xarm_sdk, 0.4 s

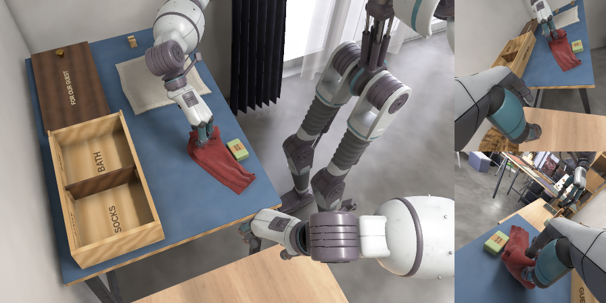R 496 -66 85, 0 8 -100, -6 99 8, 7, tips 22 38 153, 32 65 154, 5 66 154. L 530 343 150, 0 0 -100, -46 89 0, 52, tips 21 -22 153, 30 -94 154, 6 -94 154. Camera 809 630 1038, -30 -51 -80, -86 50 0
right.set_servo_cartesian([495.9, -66.2, 85.0, 175.2, 0.5, -176.8])
right.set_gripper_position(51)
right.move_thumb(22.2, 37.9, 153.4)
right.move_index(32.4, 64.7, 154.4)
right.move_middle(5.3, 66.2, 154.0)
left.set_servo_cartesian([529.8, 343.2, 149.9, -179.9, -0.3, -152.6])
left.set_gripper_position(371)
left.move_thumb(21.4, -21.9, 153.1)
left.move_index(29.6, -94.2, 154.2)
left.move_middle(6.1, -94.2, 154.5)

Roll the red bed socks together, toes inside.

right.set_servo_cartesian([490.3, -42.4, 98.2, 194.2, 0.5, -165.1])
right.set_gripper_position(0)
right.move_thumb(26.2, 76.4, 137.9)
right.move_index(28.0, 40.2, 143.5)
right.move_middle(6.7, 53.5, 148.2)
left.set_servo_cartesian([529.8, 343.3, 149.6, -179.8, -0.3, -152.6])
left.set_gripper_position(373)
left.move_thumb(21.5, -21.7, 153.1)
left.move_index(29.6, -94.3, 154.2)
left.move_middle(6.1, -94.4, 154.1)
